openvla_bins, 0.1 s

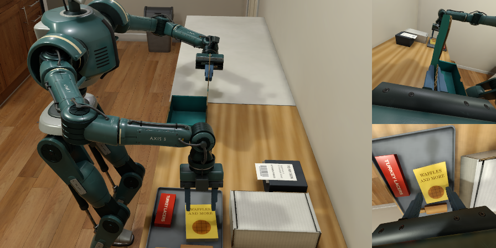R 40 221 1032, 0 90 43, 100 -1 1, 57. L 88 -181 1470, -8 74 -67, -100 -6 5, 3. Base. Camera 1673, 0 -84 -54

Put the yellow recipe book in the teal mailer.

128 129 128 129 128 128 215 128 128 128 128 128 128 14 128 128 128
